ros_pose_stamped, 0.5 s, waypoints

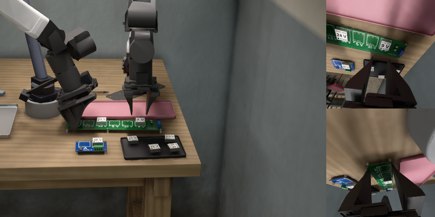R 133 0 15, 29 31 -91, -73 68 0, 54. L 256 115 57, 16 -12 -98, 65 76 1, 36. Camera 1153 -797 636, -61 68 -41, 73 68 5
right_pose: {position: {x: 0.1329, y: -0.0001, z: 0.0154}, orientation: {x: -0.387, y: 0.896, z: 0.087, w: 0.199}}
right_gripper: {position: 0.0539}
left_pose: {position: {x: 0.2561, y: 0.1150, z: 0.0574}, orientation: {x: 0.343, y: 0.934, z: -0.031, w: 0.095}}
left_gripper: {position: 0.0360}

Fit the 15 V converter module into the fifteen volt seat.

right_pose: {position: {x: 0.1330, y: 0.0000, z: 0.0155}, orientation: {x: -0.387, y: 0.896, z: 0.087, w: 0.199}}
right_gripper: {position: 0.0439}
left_pose: {position: {x: 0.3026, y: 0.0474, z: 0.0655}, orientation: {x: 0.287, y: 0.949, z: -0.034, w: 0.122}}
left_gripper: {position: 0.0430}
